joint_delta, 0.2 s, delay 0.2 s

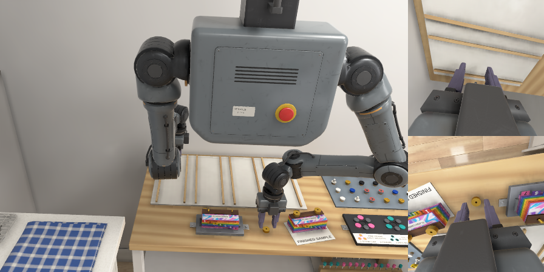R joints -2 38 -64 115 -52 -73 -63, 121 -120 801, 0 -1 -100, -5 100 -1, 37. L joints 3 -2 4 91 -32 -94 -62, 441 219 849, 0 0 -100, -100 0 0, 47. Torso joints 559. Base. Camera -809 143 1692, 86 -2 -51, 0 -100 5

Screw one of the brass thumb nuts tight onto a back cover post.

R551510417459602538461500 L500500501500500500500500
